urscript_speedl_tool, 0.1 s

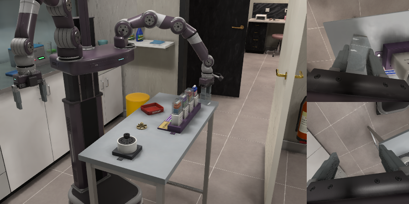R -492 435 1078, 0 100 0, 67 0 74, 94. L 321 642 1671, 0 100 0, -68 0 -73, 41. Base. Camera 696, 0 38 93, 100 1 0

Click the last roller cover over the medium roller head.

speedl(in_tool([0.000, 0.000, 0.000, 0.00, 0.00, 0.00]), a=5) # right
rq_move(0) # right
speedl(in_tool([0.006, 0.006, -0.127, 0.00, 0.00, 0.54]), a=5) # left
rq_move(181) # left
set_base([0.000, 0.000, 0.00])
